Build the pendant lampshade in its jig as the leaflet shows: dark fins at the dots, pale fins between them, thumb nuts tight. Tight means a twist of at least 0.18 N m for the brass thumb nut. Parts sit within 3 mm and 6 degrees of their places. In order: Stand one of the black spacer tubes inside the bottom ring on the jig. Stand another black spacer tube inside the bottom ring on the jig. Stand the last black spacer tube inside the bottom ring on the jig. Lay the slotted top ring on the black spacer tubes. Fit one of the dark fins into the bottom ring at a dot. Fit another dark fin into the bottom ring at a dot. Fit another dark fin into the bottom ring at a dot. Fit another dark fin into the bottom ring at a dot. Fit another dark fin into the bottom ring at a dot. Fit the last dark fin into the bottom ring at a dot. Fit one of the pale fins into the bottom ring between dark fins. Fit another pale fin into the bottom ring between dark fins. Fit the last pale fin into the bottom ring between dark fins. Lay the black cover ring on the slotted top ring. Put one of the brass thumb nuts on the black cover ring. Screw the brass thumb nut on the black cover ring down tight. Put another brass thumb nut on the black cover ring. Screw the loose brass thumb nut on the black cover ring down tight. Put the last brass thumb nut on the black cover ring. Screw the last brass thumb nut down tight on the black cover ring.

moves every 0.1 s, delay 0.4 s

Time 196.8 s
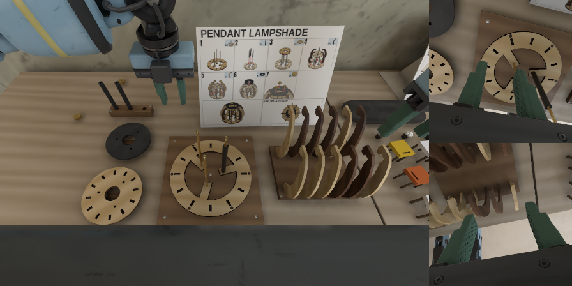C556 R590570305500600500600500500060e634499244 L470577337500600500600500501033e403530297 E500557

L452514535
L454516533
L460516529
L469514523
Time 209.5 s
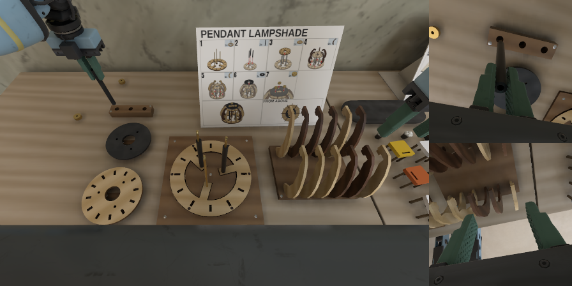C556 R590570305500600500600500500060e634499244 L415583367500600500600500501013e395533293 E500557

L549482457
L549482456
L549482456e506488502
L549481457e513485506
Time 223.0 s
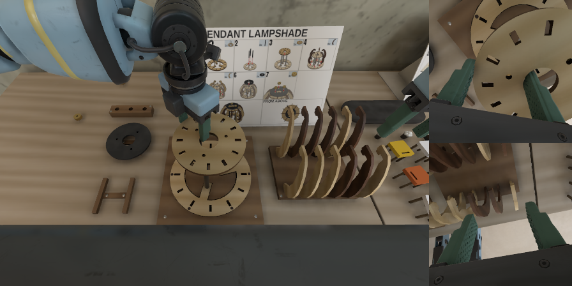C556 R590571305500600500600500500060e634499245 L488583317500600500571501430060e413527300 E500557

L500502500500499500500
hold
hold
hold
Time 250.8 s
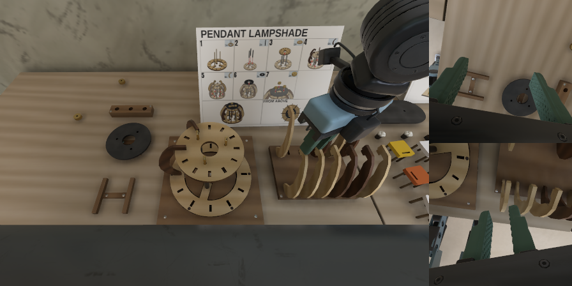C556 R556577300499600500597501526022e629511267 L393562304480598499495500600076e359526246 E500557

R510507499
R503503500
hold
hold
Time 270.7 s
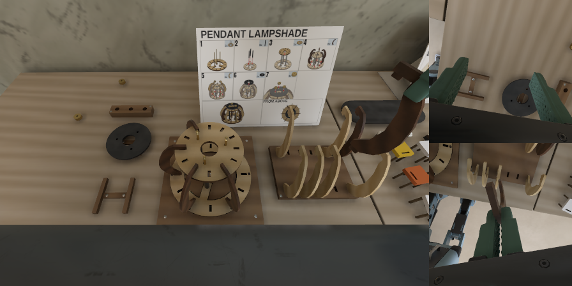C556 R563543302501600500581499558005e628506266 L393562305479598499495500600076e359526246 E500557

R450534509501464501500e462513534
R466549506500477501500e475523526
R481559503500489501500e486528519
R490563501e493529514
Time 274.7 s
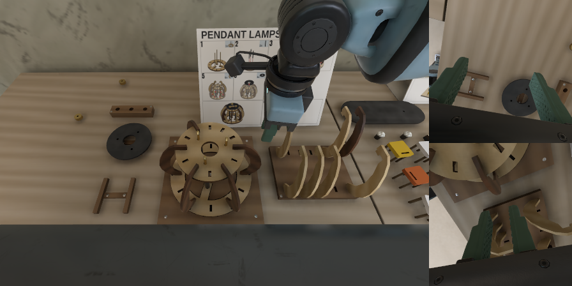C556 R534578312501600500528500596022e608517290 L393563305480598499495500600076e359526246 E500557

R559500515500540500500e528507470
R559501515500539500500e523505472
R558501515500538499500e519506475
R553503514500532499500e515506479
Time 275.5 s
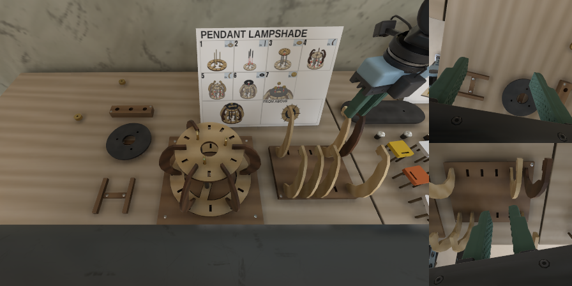C556 R586578325500600500599500512022e634523265 L393562305479598499495500600076e359526246 E500557

hold
hold
hold
R500507500500501500500
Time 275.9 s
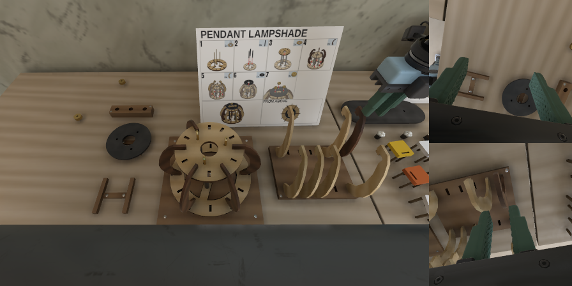C556 R595582328500600500600500502022e636525263 L393562305479598499495500600076e359526246 E500557

R500515499
R500520499500501500500
R500521500
R500518500
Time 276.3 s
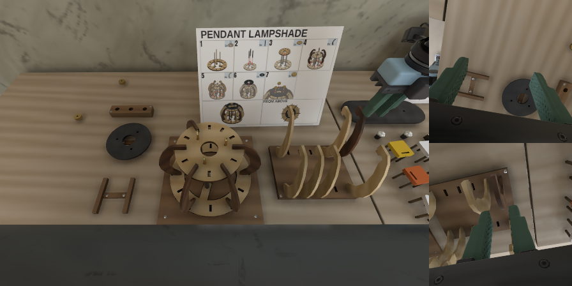C556 R595583328500600500600500501022e636526263 L393562305479598499495500600076e359526246 E500557

R500511500501500500478
R500505500
R500501500500500500500
hold
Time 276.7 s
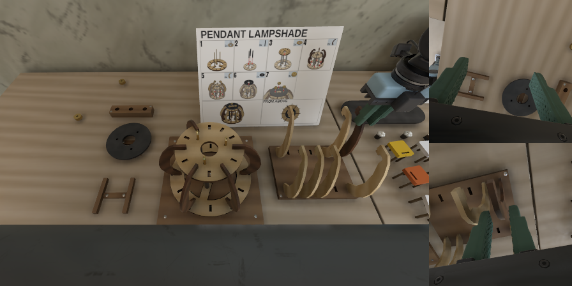C556 R595592328500600500600500500022e636529263 L393562305479598499495500600076e359526246 E500557

R500498500
R500491500
R500482500
R500469500e499488498 Le500500500
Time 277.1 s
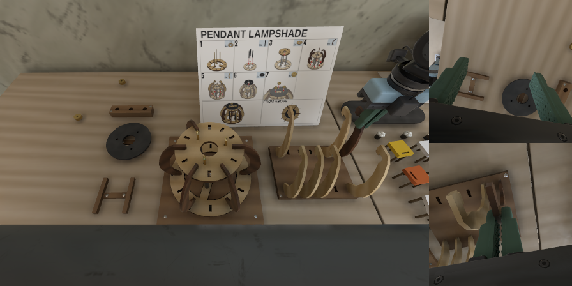C556 R595593328500600500600500500005e636529263 L393562305479598499495500600076e359526246 E500557

R500457500e498482498
R500446500
R500440500
R500436500
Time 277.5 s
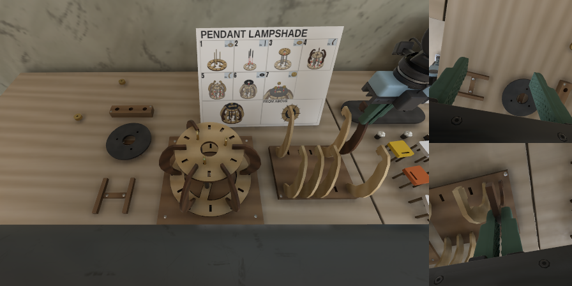C556 R595585328500600500600500500005e636527262 L393562305479598499495500600076e359526246 E500557

R498439500500498499500
R491450503500491499500e487477510
R481465507500481500500e484479514
R469493512500468500500
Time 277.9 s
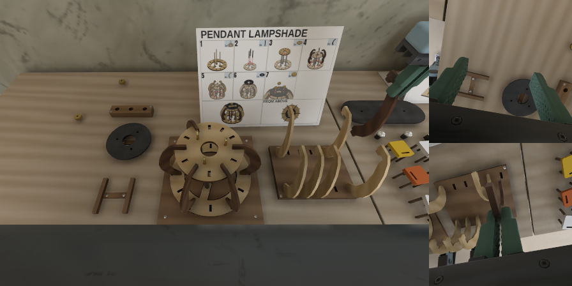C556 R595559328500600500600500500005e634518262 L393562305479598499495500600076e359526246 E500557

R460519515500458500500
R457530516500454500500
R455530517500453500500e478506528
R455530516500453500500e475505528
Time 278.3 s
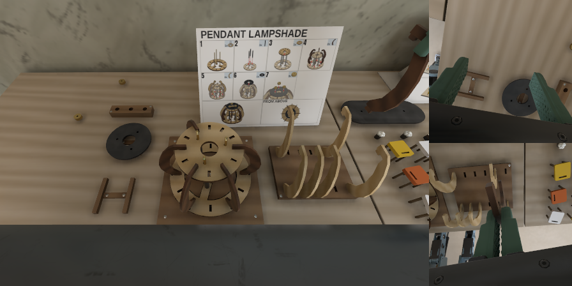C556 R587544330500600500596500530005e628511269 L393562305479598499495500600076e359526246 E500557

R455530516501454500500e474510528
R455530516501453500500e472511527
R456529516501453501500e470511526
R456529516500454501500e468514526
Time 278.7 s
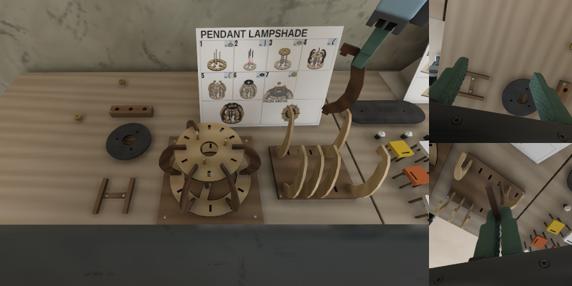C556 R567558337500600499553500585005e618514281 L393562305479598499495500600076e359526246 E500557

R456529516501454500500e465516524
R456530516501453500500e463517522
R456528515501454500500e462517519
R455528506500457500500e464515515
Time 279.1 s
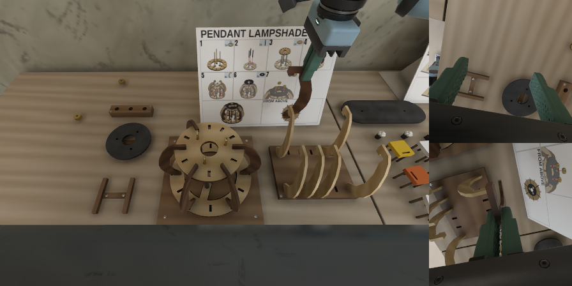C556 R547570344500600500484500599005e604519293 L393562304479598499495500600076e359526246 E500557

R455524495500463500500
R461514475501478500500
R469505459501492500500
R476502457e498496500
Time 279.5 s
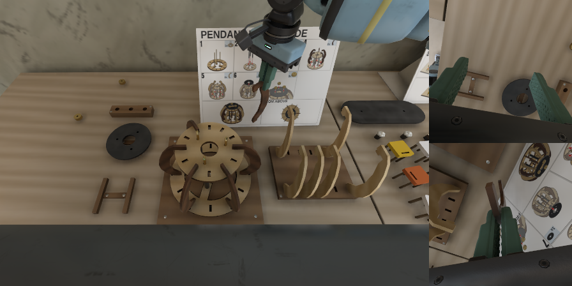C556 R528584350500600500425500566005e587527301 L393562305479598499495500600076e359526246 E500557

R481503466
R488505479
R495507490
R499505496
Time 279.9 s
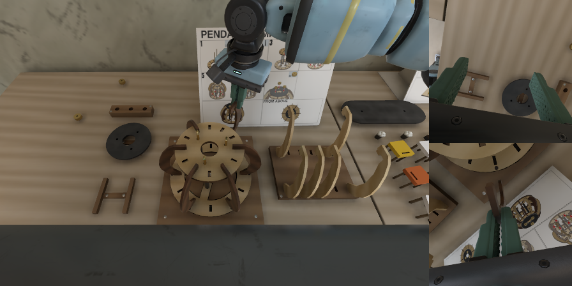C556 R513588335501600501413500549005e582528303 L393562305479598499495500600076e359526246 E500557

R500502499
hold
hold
hold
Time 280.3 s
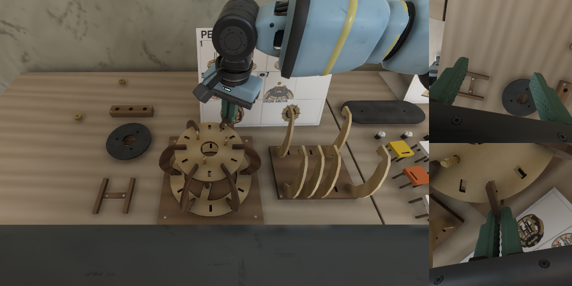C556 R509590329501600500413500549005e582528303 L393562305479598499495500600076e359526246 E500557

R500501501
R500502501499500499500
R500503501
R500504501
R500505500
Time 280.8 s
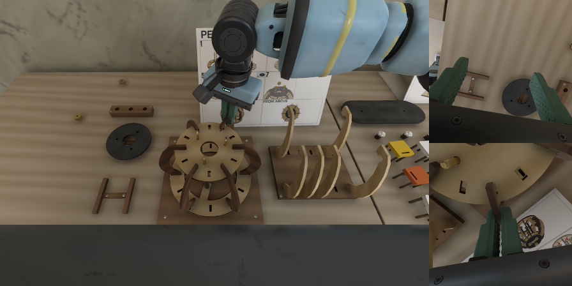C556 R509590330501600500413500549005e581529303 L393562305479598499495500600076e359526246 E500557

R500506500
R500506500
R500505500
R500503500
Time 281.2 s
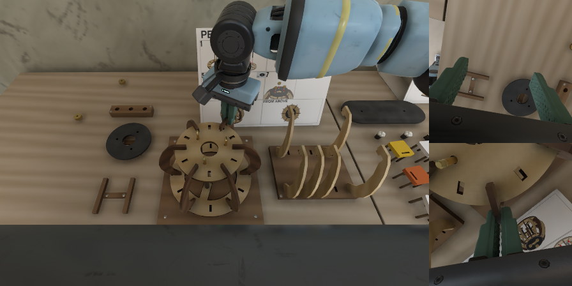C556 R509592330501600499413502549005e581530304 L393562305479598499495500600076e359526246 E500557

hold
hold
R500502500500500500514
hold
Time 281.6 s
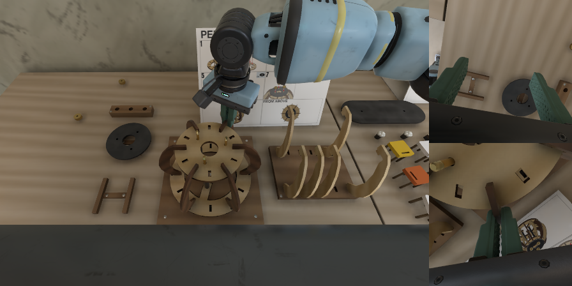C556 R509594330501600499413502549005e581531304 L393562305479598499495500600076e359526246 E500557

hold
R500499500
R500494500
R500486500
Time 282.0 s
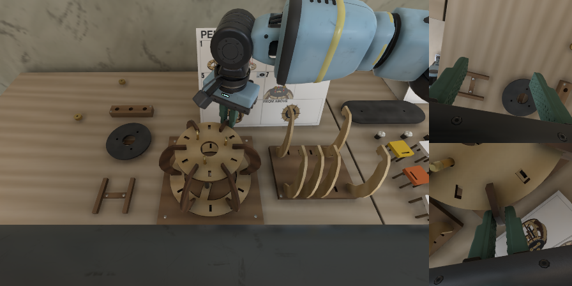C556 R509594330501600499413502549019e581531304 L393562305479598499495500600076e359526246 E500557

R501475500e502486498
R503463498500499501500e505478496
R514464489500494501503
R532479474500486500500
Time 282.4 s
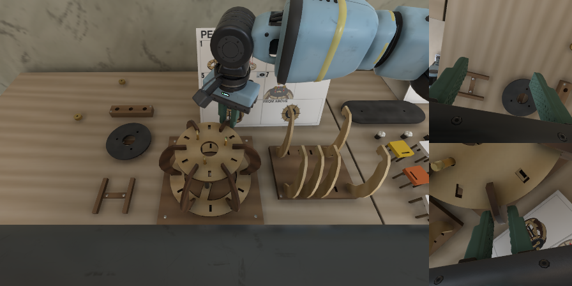C556 R509592330501600499413502549019e581530304 L393562305479598499495500600076e359526246 E500557

R545492464500481500500
R549497461500480500500
R550499460500479500500e555500471
R549500460500479500500
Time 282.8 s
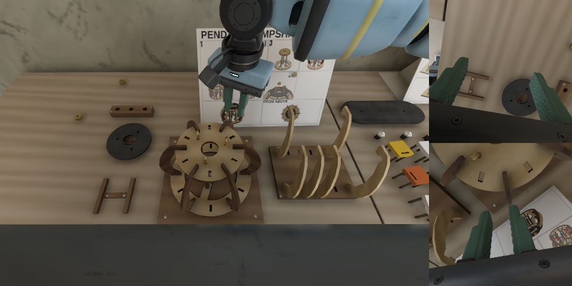C556 R517579324501600500408501540022e590523300 L393563305480598499495500600076e359526246 E500557

R544504464500483500500
R536510471499489500500
R525512480499494500500
R515510488
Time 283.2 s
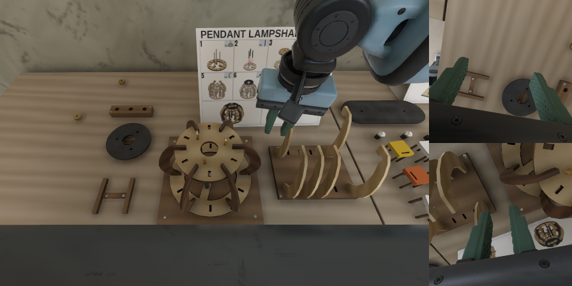C556 R538577307500600501400500510022e613523288 L393562304479598499495500600076e359526246 E500557

R507506494
hold
hold
hold
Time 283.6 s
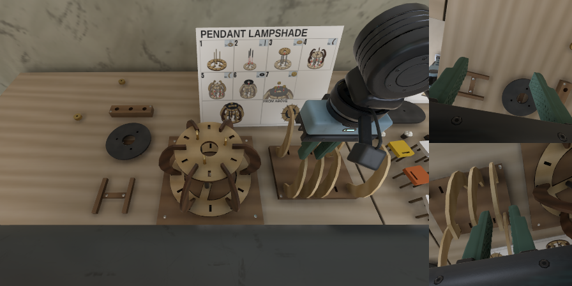C556 R550581297499600501400499499022e625527278 L393562304479598499495500600076e359526246 E500557

R500507502
R500514503500501500500
R500520502e498506502
R500522501
R500518500
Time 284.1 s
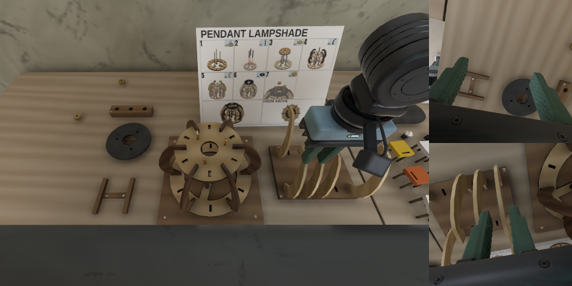C556 R550582297500600500400500499022e625528278 L393562304479598499495500600076e359526246 E500557

R500511500500500500478
R500505500
hold
hold
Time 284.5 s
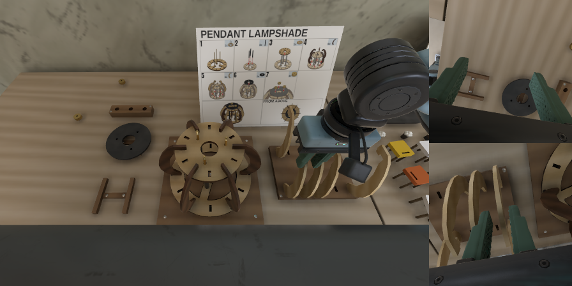C556 R551591298500600500400500500022e625531279 L393562304479598499495500600076e359526246 E500557

R500498500
R500491500
R500481500
R500466500
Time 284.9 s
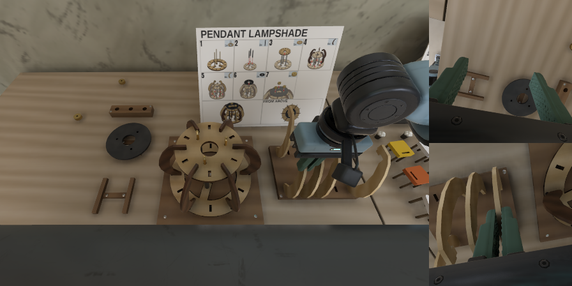C556 R551593298500600500400500500005e625532279 L393562304479598499495500600076e359526246 E500557

R499454500
R494445500500503500500e492470502
R485443499500506499500e483466508
R467451499500512499500e470466519
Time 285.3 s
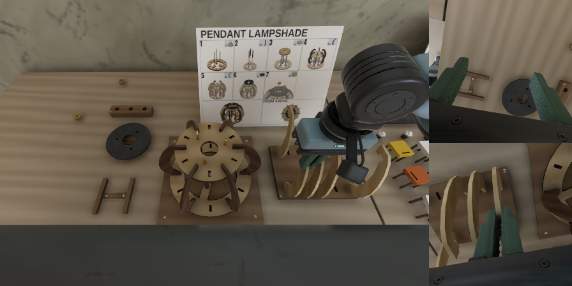C556 R551587298500600500400500500005e625528278 L393562304479598499495500600076e359526246 E500557

R451464498499518500500e457468526
R442472498499522500500e449468526
R439478498500524500500e444471523
R437481498500525500500e440472518
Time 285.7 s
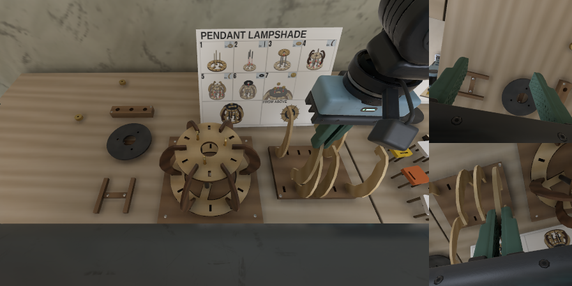C556 R545564298500600501400500507005e617515282 L393563305479598499495500600076e359526246 E500557

R437482497500524501500e440474511
R437482497500524501500e440476505
R437482498500525501500e439478500
R438484498500525501500e439482496
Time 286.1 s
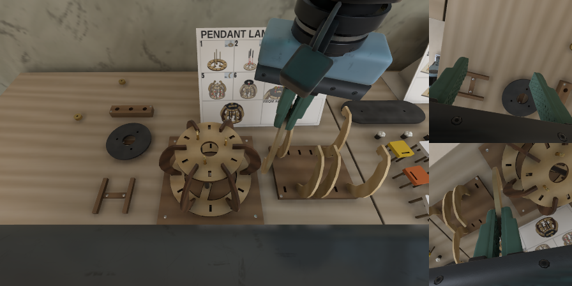C556 R520551297501600500408501540005e593501292 L393562305479598499495500600076e359526246 E500557

R440491498500524500500e440488493
R454516500501519500500e455501498
R471541501501512501500e472513505
R489556502500506501500e488519510
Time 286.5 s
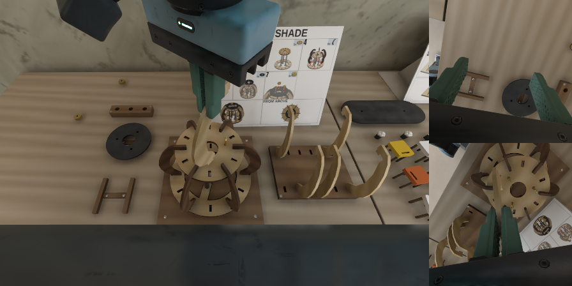C556 R492543295500600500430500571005e565491292 L393562305479598499495500600076e359526246 E500557

R501561503e498523513
R504561503e499526514
R504559502e496526512
R504552501
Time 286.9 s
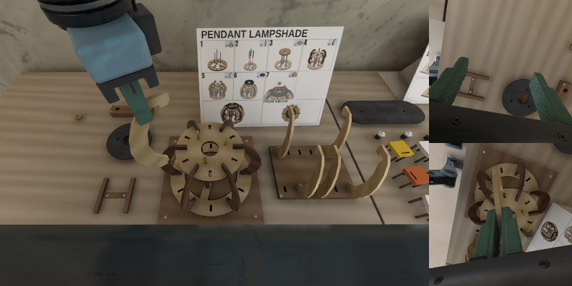C556 R474553295501600500449500586005e551495293 L393562305479598499495500600076e359526246 E500557

R504543501
R504528502
R504515502
R502506502
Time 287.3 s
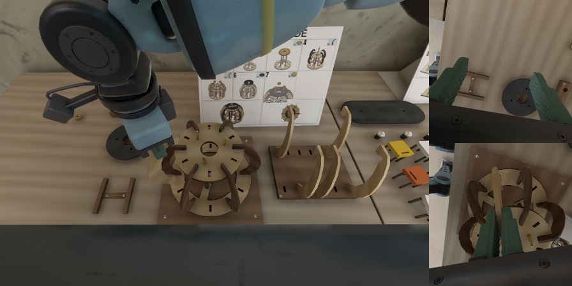C556 R475580296501600500450500586005e549506298 L393562305479598499495500600076e359526246 E500557

hold
hold
hold
R501500500
